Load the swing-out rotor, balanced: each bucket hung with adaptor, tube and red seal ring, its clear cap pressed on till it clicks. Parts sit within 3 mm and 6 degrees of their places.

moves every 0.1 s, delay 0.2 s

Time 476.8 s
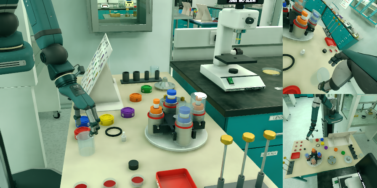C522 R457596421500600500572500431068t515505624i521588625m504588625e405465466

hold
R500505499
R499511499
R499515499
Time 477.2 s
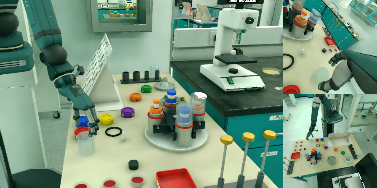C522 R457597421500600500572500431068t515505624i521588625m504588625e405465465

R500515499t500507500i500493500m500495500
R500513500
R500511500m500495500
R500508500t500505500i500494500m500495500
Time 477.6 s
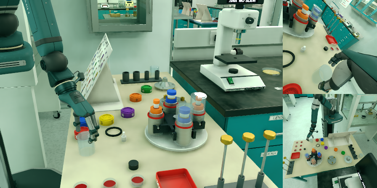C522 R457603420500600500572500431063t515508624i521585625m504586625e407469463

R500504500t500504500m500495500
Rt500504500i500495500m500495500
Rt500499500i500501500m500495500
Rm500495500
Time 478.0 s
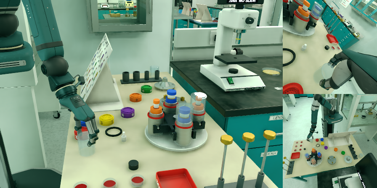C522 R457605420500600500572500431051t515513624i521579625m504580625e409471461

Rt500501500i500500501m500501500
R500499500t501511499i500493500m500499500
R501493501t501522497i500487498m500496499
R504484502t502527495i500483497m500491498
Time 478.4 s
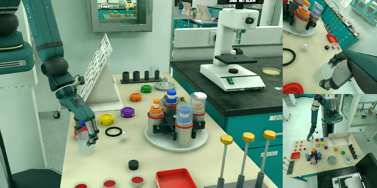C522 R457605420500600500572500431051t515512624i521580626m504578625e409471461

R509470504500498500500i500483497
R514460506500497500500t502526494i499481496m501489497
R521457508500495500500
R527460511500494500500
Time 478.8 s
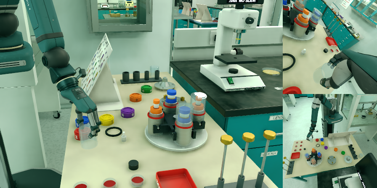C522 R460597421500600500573500432046t515516624i521578625m504577625e407467465

R534467514500493500500
R539473517500492500500
R542476519500492500500
R543477520500492500500
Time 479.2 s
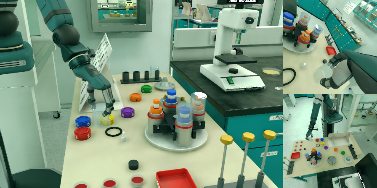C522 R473580427500600500580500440046t515516624i521578625m504576625e403459475

R544477520501492500500
R544478520500493500500
R544479520500493499500
R544480520500493499500
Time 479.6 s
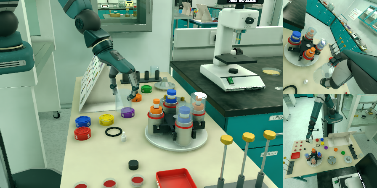C522 R489572433499600500586501448046t515516624i521578625m504576625e406459478

R543486520500494500500
R540494519500494500500
R530502515500496499500
R519505510500497499500
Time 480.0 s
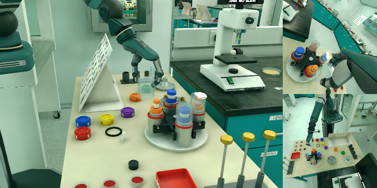C522 R506565441499600500590501457046t515516624i521578625m504576625e412462481

R509504505
R503502502
hold
hold
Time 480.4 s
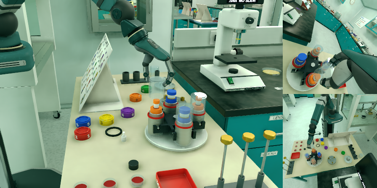C522 R513567444500600500592500460046t515516624i521578625m504576625e417466482

R499503500
R499507499
R499512499
R499515499
R499518500
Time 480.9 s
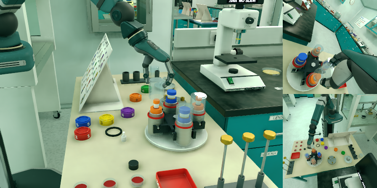C522 R513568444500600500592500460046t515516624i521577625m504576625e418467482

R500520500
R500519500
R500518500
R500514500
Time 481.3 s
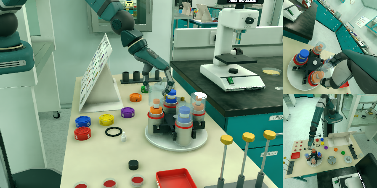C522 R513575444500600500592500460046t515516624i521577625m504576625e420470481

R500511500
R500507500
R500505500
R499504500
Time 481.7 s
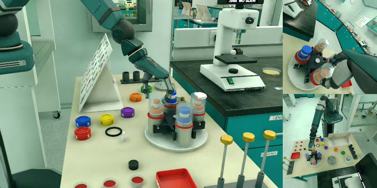C522 R513581444500600500592500460046t515516624i521577625m504576625e423473479

R500504500
R500504500
R500505500
R500506500
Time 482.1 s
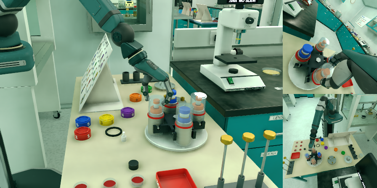C522 R513583444500600500592500460046t515515624i521577625m504576625e424474479

R499507500
Rt502527494m500491498
hold
R500504500
R499501500
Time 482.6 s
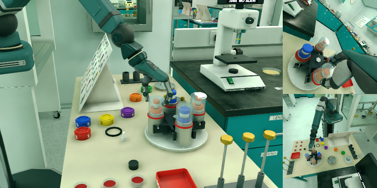C522 R513584444501600500592499460046t515515624i521577625m504576624e424474479

R499500500
hold
hold
R500502500t501514498i500491499m500495499
Rt499500500i500499500m500499500
